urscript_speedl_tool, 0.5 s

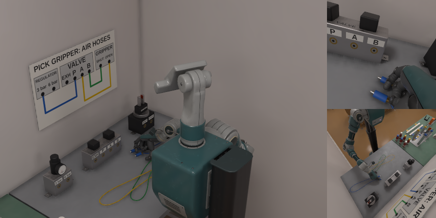R -97 1216 1687, -33 92 -21, -67 -7 74, 39, tips 16 10 115, 15 84 116, 6 44 74, -10 40 66, -21 39 60. Base. Camera 1224, 0 50 87, 100 0 0

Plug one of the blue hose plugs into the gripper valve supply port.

speedl(in_tool([0.000, -0.004, 0.010, 0.00, 0.00, 0.00]), a=5)
rq_move(255)
set_thumb([0.006, 0.062, -0.017])
set_index([0.008, -0.059, -0.019])
set_middle([0.000, 0.000, -0.009])
set_ring([0.000, -0.001, -0.009])
set_little([0.001, 0.001, -0.009])
set_base([0.000, 0.000, 0.000])
